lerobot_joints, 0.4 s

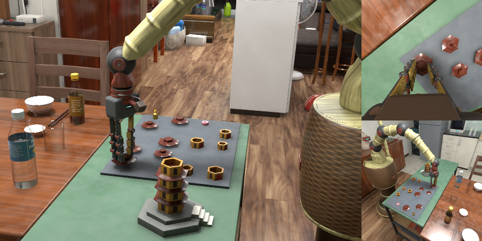R joints -9 44 26 66 0 44 40, 725 106 56, 0 0 -100, -52 -85 0, 33. Torso joints 227. Base. Camera 337 1301 649, 17 -92 -37, -98 -19 2
{"j1.pos": -8.7, "j2.pos": 43.9, "j3.pos": 26.1, "j4.pos": 65.8, "j5.pos": -0.1, "j6.pos": 44.0, "j7.pos": 40.4, "grip.pos": 25, "t1.pos": 226.6, "forward.pos": 0.0, "left.pos": 0.0, "turn_left.pos": 0.0}

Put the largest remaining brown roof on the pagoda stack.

{"j1.pos": -13.7, "j2.pos": 35.0, "j3.pos": 27.7, "j4.pos": 73.1, "j5.pos": -0.2, "j6.pos": 43.9, "j7.pos": 45.0, "grip.pos": 19, "t1.pos": 226.6, "forward.pos": 0.0, "left.pos": 0.0, "turn_left.pos": 0.0}
